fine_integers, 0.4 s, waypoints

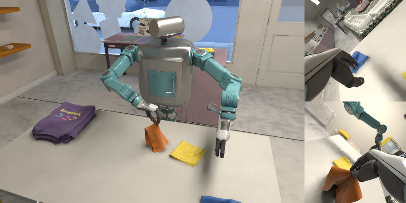R 540 86 959, 1 25 -97, 3 97 25, 0, tips 15 47 122, 23 55 125, 4 55 125. L 679 428 968, 0 0 -100, -100 0 0, 39, tips 15 -20 124, 21 -74 125, 4 -75 126. Base. Camera 1458 420 1618, -82 -31 -48, -33 94 -4
53954,8611,95872,514,31134,3993,0,1466,4663,12188,2289,5521,12497,427,5527,12450,67903,42794,96814,-22177,22173,5,3939,1473,-1988,12436,2121,-7403,12539,372,-7451,12567,0,0,0

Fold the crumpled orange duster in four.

53845,5921,93872,477,31109,4108,0,1966,7260,10740,1946,3469,11481,466,4605,12008,67886,42753,96845,-22177,22169,13,3967,1500,-2066,12440,2118,-7411,12536,376,-7416,12561,10,24,1
